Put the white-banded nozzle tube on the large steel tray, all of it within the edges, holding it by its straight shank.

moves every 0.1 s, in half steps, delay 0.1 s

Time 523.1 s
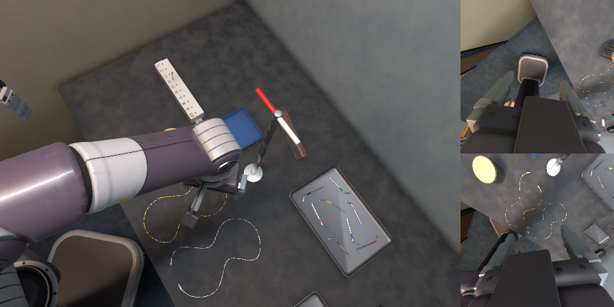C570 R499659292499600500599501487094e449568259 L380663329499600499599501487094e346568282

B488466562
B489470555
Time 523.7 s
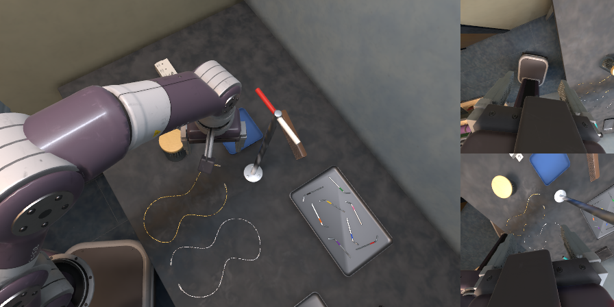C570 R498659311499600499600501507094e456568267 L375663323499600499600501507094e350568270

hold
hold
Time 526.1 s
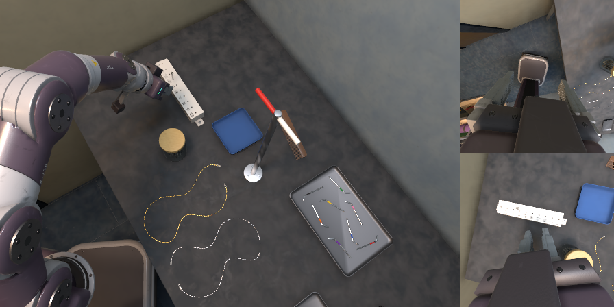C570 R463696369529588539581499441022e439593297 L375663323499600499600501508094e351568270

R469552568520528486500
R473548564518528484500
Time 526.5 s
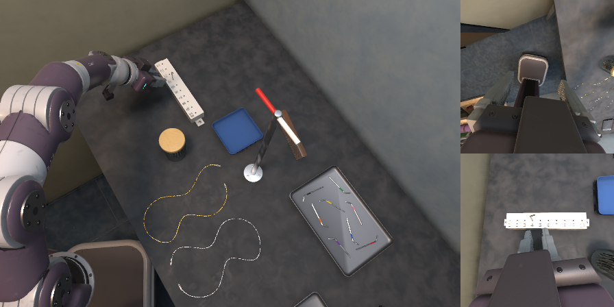C570 R457708384546579540567499425022e430616306 L374663323500600499600501508094e351568269

R493518521510512490500
R497506508506506494500
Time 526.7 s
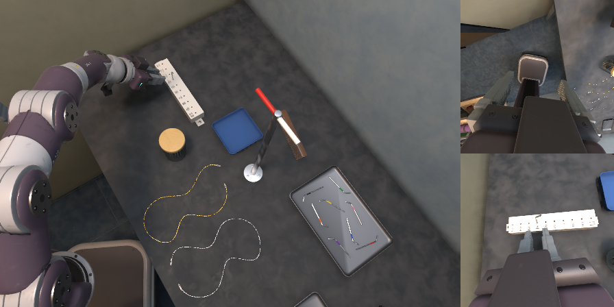C570 R456711388552576540561499421022e427625309 L374663323500600499600501508094e351568269

hold
hold
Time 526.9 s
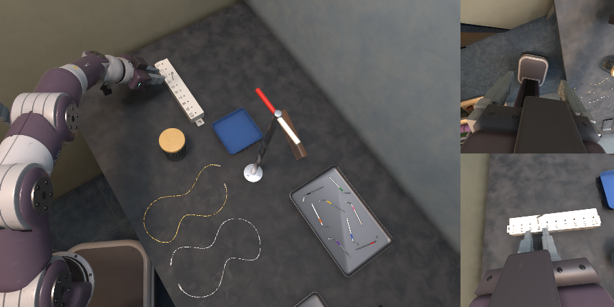C570 R455712389554574540560499420022e426628310 L374663323500600499600501508094e351568269

hold
hold
hold
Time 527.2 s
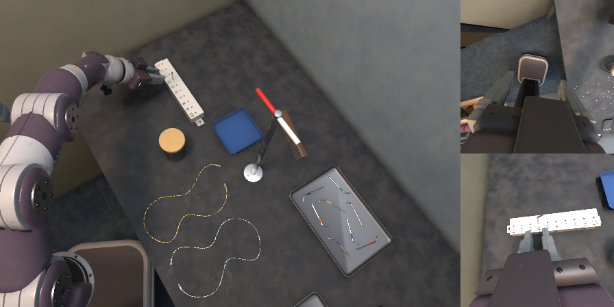C570 R455712389554574540560500420022e426628309 L374663323500600499600501508094e351568269

R499496496
R499494496
hold
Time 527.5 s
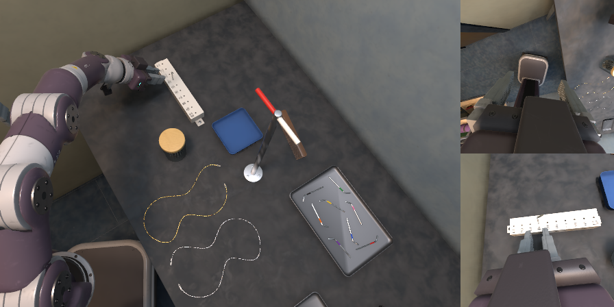C570 R455712388554574540560500420022e426627309 L374663323500600499600501508094e351568269

hold
hold
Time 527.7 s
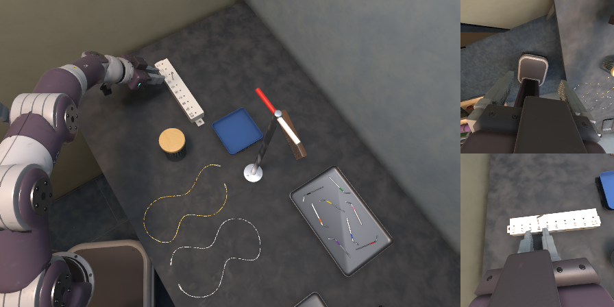C570 R455712388554574540560500420022e426627309 L374663323500600499600501508094e351568269

R513512504501500499500
R525528511
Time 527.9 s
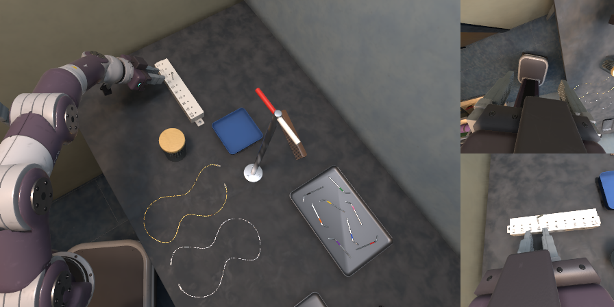C570 R456712389554574540560500420022e426627309 L374663323500600499600501508094e351568269

R531534514
R527530513
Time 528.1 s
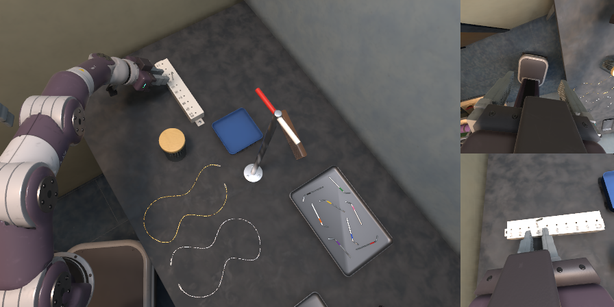C570 R459716390554574540560500420022e427631310 L374663323500600499600500508094e351568269

R518522510
R510512507
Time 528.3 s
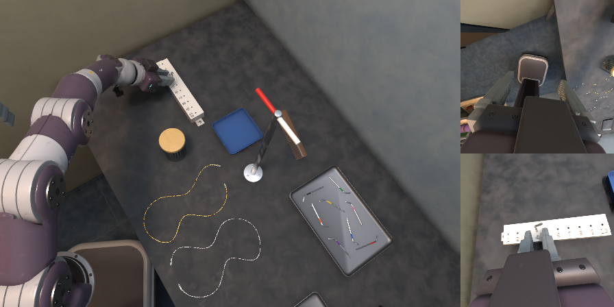C570 R462720392554574540560500420022e429637312 L375663323500600499600501508094e351568269

R504504501
hold
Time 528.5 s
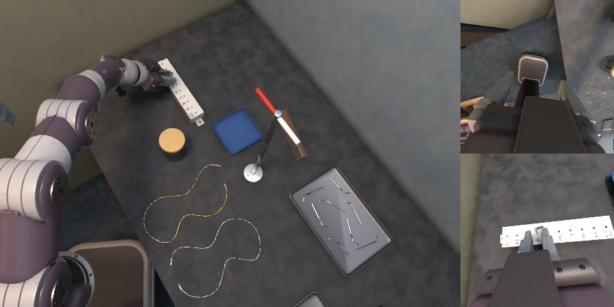C570 R463721393554574540560500420022e430638312 L375663323500600499600501508094e351568269

hold
hold
R499498499500500500493
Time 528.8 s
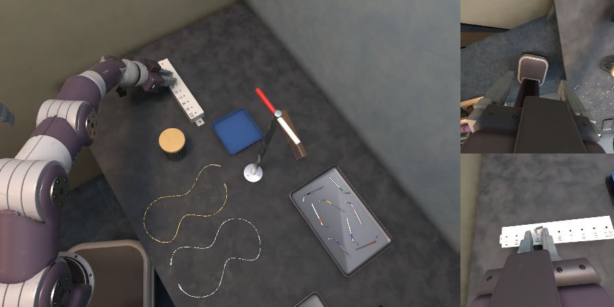C570 R463721393554574540560500420022e430639312 L375663323500600499600501508094e351568269

hold
hold
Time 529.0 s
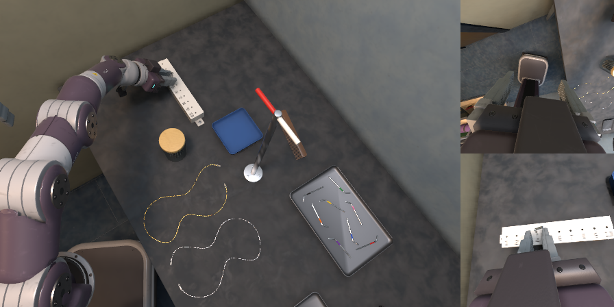C570 R463721393554574540560500420015e430639312 L375663323500600499600501508094e351568269

R497496497501500501494
hold
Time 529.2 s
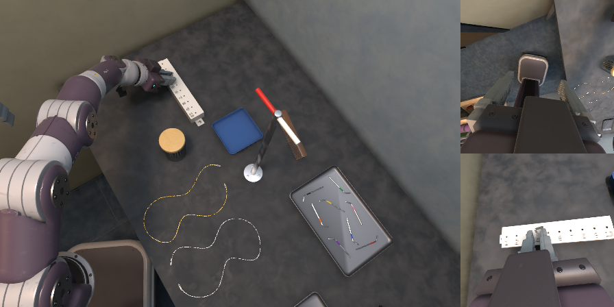C570 R463721393554574540560500420008e430639312 L375663323500600499600501508094e351568269

R500498497500500500497
R500498497
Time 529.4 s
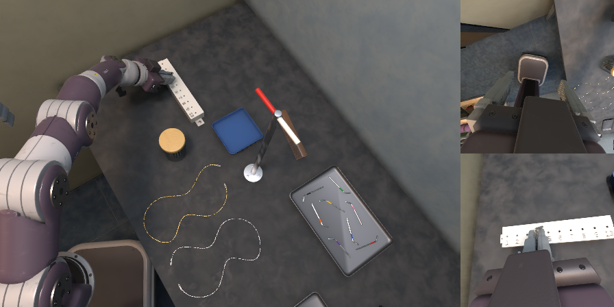C570 R463721393554574541560501420003e430638312 L375663323500600499600501508094e351568269

R500498497500500500497
hold
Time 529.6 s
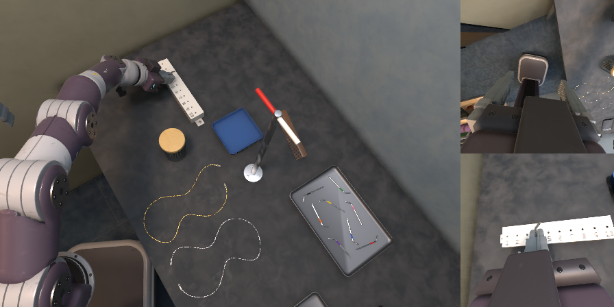C570 R463721393554574541560500420003e430638312 L374663323500600499600501508094e351568269

hold
R500498497501500499504
hold
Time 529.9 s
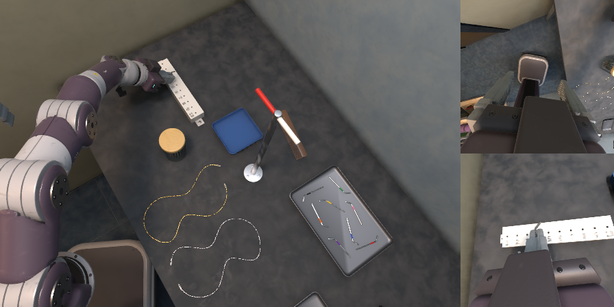C570 R463721393554574541560501420003e430638312 L374663323500600499600501508094e351568269

hold
hold
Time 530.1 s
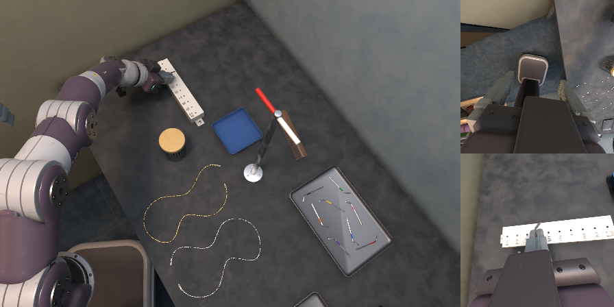C570 R463721393554573541560501420003e430638312 L374663323500600499600501508094e351568269

hold
R500486497497502500500
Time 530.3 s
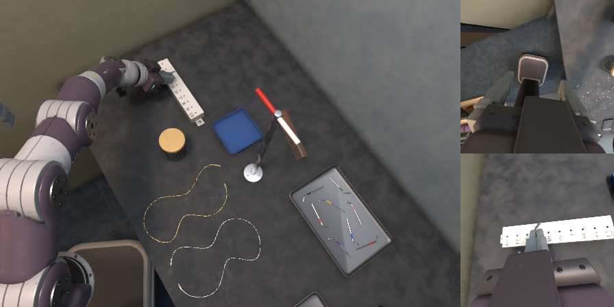C570 R463721393554573541560501420003e430638312 L374663323500600499600501508094e351568269

R500474497
R499460496
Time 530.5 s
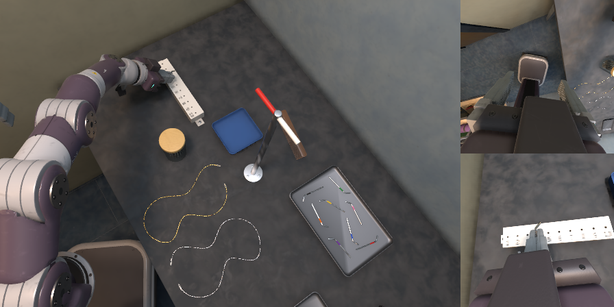C570 R463719393554574540559500420003e430638312 L374663323500600499600501508094e351568269

R499452493499498499500
R494458480493494496500
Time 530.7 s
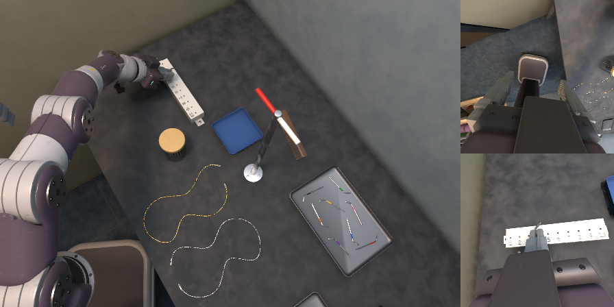C570 R463715393554574540560500420003e430634312 L375663323500600499600501508094e351568269

R491470463487490490500
R494472446480486486500
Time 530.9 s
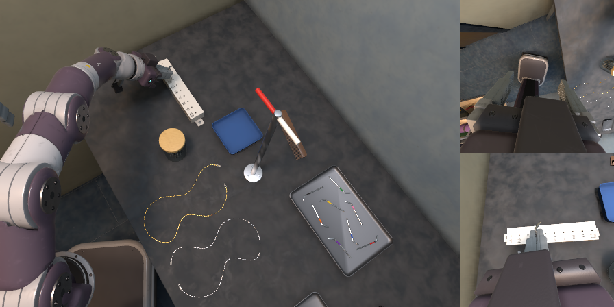C570 R462710389555574539563494423003e429627310 L375663323500600499600501508094e351568269

R497470432476482485500
R504468425473480485500
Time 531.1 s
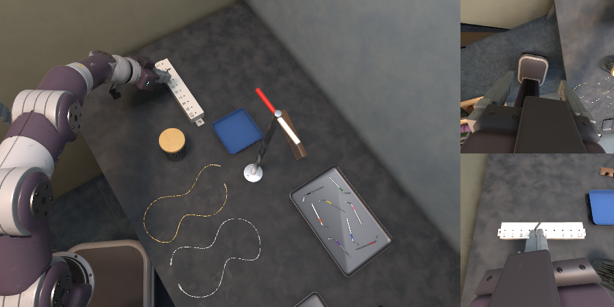C570 R462707382557574537568484429003e428620307 L374663323500600499600501508094e351568270

R514470421472480483500
R522474418472480483500
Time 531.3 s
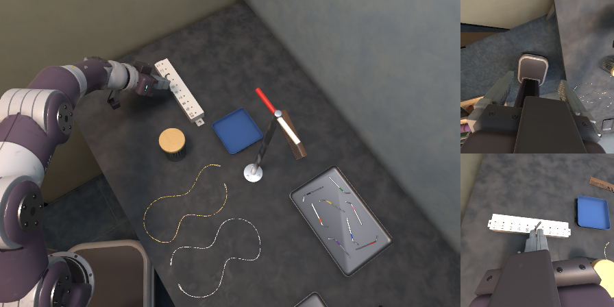C570 R463704376558574535571475435003e428617305 L374663323500600499600501508094e351568270

R528478418472480483500
R535480416470480485500
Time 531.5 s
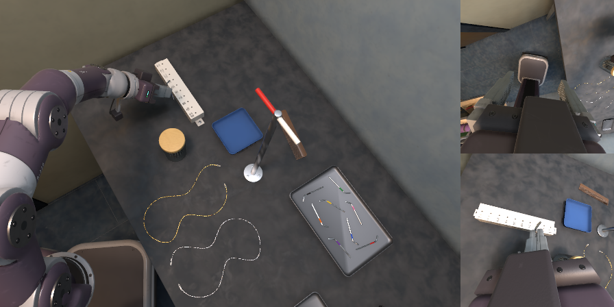C570 R467701365560573532575462446003e430608299 L374663323500600499600501508094e351568270

R544480414470482485500
R549482414472482486500
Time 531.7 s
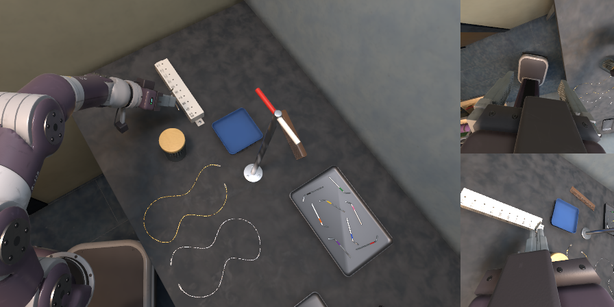C570 R471699356562573529577452457003e432604294 L374663323500600499600501508094e351568270

R555486414470480487500
R561488414470480487500
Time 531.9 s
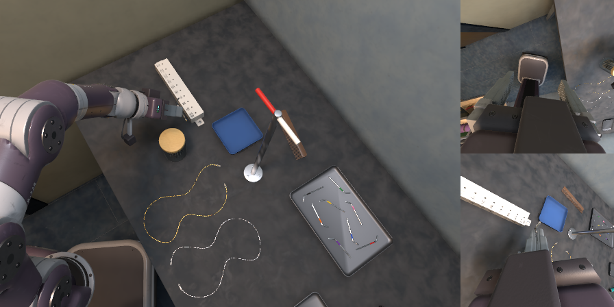C570 R477698346563573526577445469003e435600290 L374663323500600499600501508094e351568270

R563490414470480487500e532472473 Le501500499
R568492415469480489500
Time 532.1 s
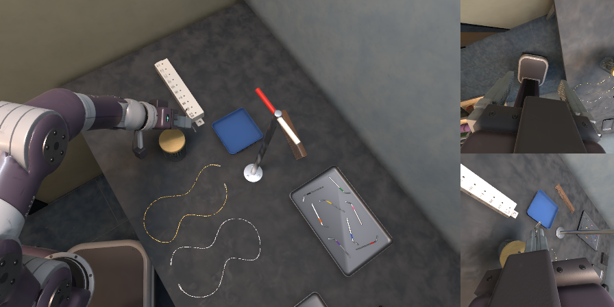C570 R483697340564573524577440478003e437598288 L375663323500600499600501508094e351568270

R572496416469480489500
R576498418469482489500
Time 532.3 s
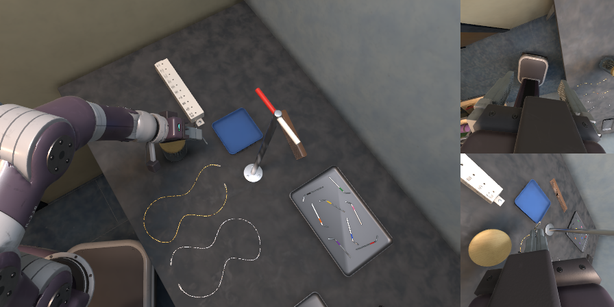C570 R491696331565573521576435492003e441595285 L375663323500600499600500508094e351568270

R578498419469482489500
R580500422470480490500
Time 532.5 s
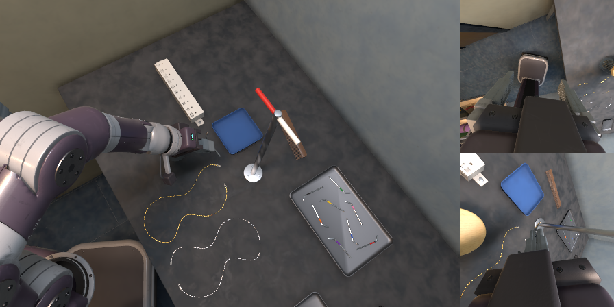C570 R501697320566573516573432508003e448594280 L375663323500600499600500508094e351568270

R582502423469480492500
R583504428469480492500
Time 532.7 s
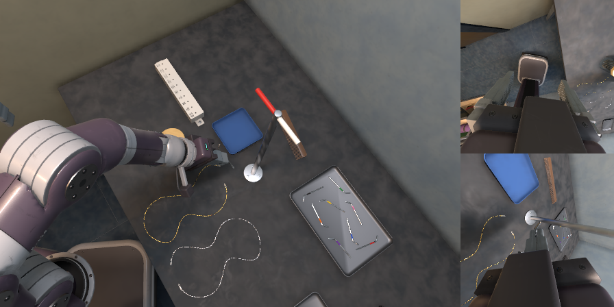C570 R508697314567573515571432519003e450594278 L375663323500600499600500508094e351568270

R585508432470480493500
R586510433469482494500
